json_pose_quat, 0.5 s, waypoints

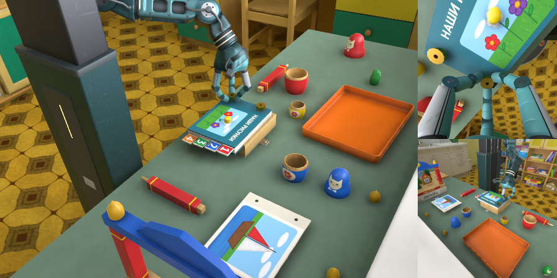R 217 -219 74, -1 1 -100, -5 100 1, 20, tips 0 -18 152, 15 9 151, -16 9 151. Base. Camera -545 -761 670, 60 50 -63, 60 -80 -7
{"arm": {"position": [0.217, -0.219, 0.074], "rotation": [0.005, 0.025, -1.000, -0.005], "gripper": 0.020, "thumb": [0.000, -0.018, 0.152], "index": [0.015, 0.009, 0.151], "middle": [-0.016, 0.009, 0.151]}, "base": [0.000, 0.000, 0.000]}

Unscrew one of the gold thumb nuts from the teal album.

{"arm": {"position": [0.216, -0.219, 0.074], "rotation": [0.002, 0.110, -0.994, -0.006], "gripper": 0.022, "thumb": [0.000, -0.019, 0.151], "index": [0.017, 0.010, 0.152], "middle": [-0.017, 0.011, 0.151]}}
